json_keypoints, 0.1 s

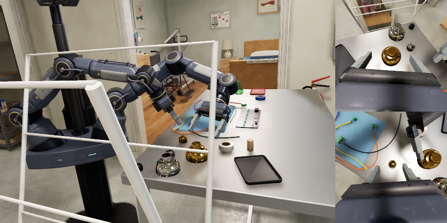R 305 436 109, -2 49 -87, 100 -1 -3, 64. L 445 499 93, 39 -66 -64, -87 -50 -1, 110. Camera 1280 199 466, -93 19 -30, 23 97 -9
{"right": {"points": [308.1, 377.6, 214.2, 263.2, 436.2, 110.6, 347.5, 435.7, 108.1]}, "left": {"points": [398.0, 579.2, 169.3, 388.2, 467.3, 91.9, 501.1, 531.7, 93.6]}}

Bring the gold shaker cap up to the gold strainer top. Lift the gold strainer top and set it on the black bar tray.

{"right": {"points": [306.8, 392.2, 189.4, 264.2, 446.8, 82.6, 348.6, 447.0, 82.5]}, "left": {"points": [400.0, 576.4, 162.5, 388.9, 464.3, 85.4, 502.0, 528.5, 85.6]}}
